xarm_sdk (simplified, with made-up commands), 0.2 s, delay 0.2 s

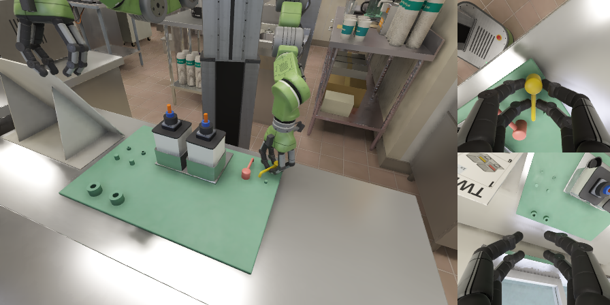R 509 -384 1154, 28 2 -96, -5 100 0, 33, tips 18 -24 147, 18 25 147, -18 24 146, -18 -24 147. L 481 143 855, 1 0 -100, 84 54 1, 21, tips 18 18 146, 18 -19 146, -18 -10 143, -18 10 143. Base. Camera 1013 -21 1353, -77 2 -64, 0 100 4
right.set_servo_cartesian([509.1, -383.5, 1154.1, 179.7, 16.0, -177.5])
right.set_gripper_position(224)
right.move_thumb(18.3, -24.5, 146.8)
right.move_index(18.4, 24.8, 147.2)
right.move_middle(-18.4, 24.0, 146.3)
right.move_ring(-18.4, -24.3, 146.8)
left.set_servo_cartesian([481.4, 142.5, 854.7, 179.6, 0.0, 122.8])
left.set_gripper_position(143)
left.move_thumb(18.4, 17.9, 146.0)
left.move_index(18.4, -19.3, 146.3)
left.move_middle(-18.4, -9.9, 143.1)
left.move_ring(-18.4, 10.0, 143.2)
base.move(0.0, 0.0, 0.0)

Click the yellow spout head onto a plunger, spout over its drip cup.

right.set_servo_cartesian([509.2, -383.6, 1154.0, 179.7, 16.0, -177.5])
right.move_thumb(18.3, -23.9, 146.7)
right.move_index(18.4, 25.6, 147.1)
right.move_middle(-18.4, 24.2, 146.3)
right.move_ring(-18.4, -24.0, 146.9)
left.set_servo_cartesian([478.8, 128.5, 912.3, 179.6, 0.0, 116.0])
left.set_gripper_position(44)
left.move_thumb(18.4, 2.6, 139.3)
left.move_index(18.4, 3.5, 136.4)
left.move_middle(-18.4, 0.3, 138.8)
left.move_ring(-18.4, 0.0, 138.9)
base.move(0.1, 0.1, 0.0)
